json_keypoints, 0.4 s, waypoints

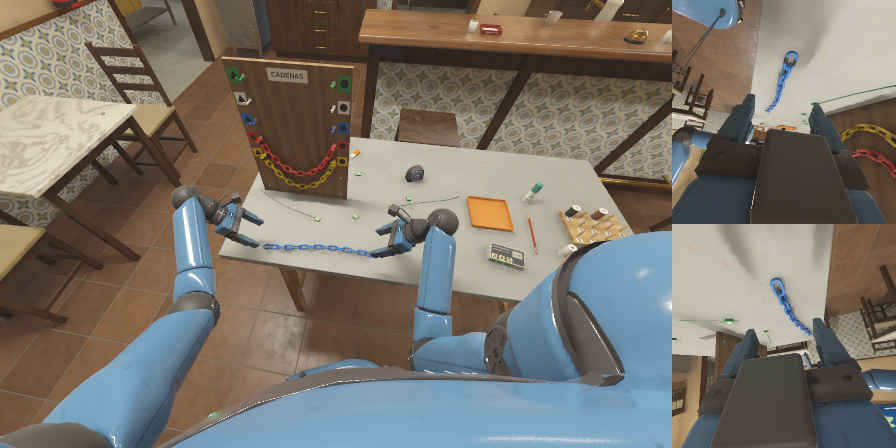R 472 -237 97, 33 55 -77, -86 52 0, 78. L 595 138 98, -13 -64 -76, 98 -19 0, 78. Base. Camera 100 -16 782, 56 -13 -82, -22 -98 0
{"right": {"points": [432.4, -302.6, 189.1, 514.1, -262.0, 97.0, 430.5, -211.3, 97.1]}, "left": {"points": [610.0, 214.2, 189.6, 642.9, 128.6, 98.1, 547.0, 147.4, 98.2]}, "base": [0.0, 0.0, 0.000]}

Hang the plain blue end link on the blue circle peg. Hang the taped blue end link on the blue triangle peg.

{"right": {"points": [442.6, -284.7, 124.8, 508.7, -233.8, 32.8, 453.4, -202.0, 32.9]}, "left": {"points": [605.7, 197.7, 125.2, 622.4, 115.6, 33.1, 557.5, 129.2, 33.1]}}
